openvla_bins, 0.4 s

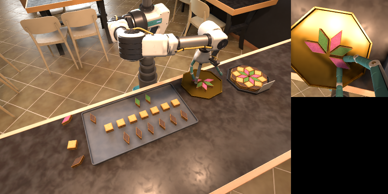R 291 -96 960, 4 64 76, -99 13 -5, 102, tips 0 -138 177, 15 8 202, -14 8 202. Base. Camera 721, -4 -64 -77

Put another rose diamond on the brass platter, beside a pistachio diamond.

128 131 132 128 128 128 127 128 128 128 128 128 128 128 128 128 128 128 128
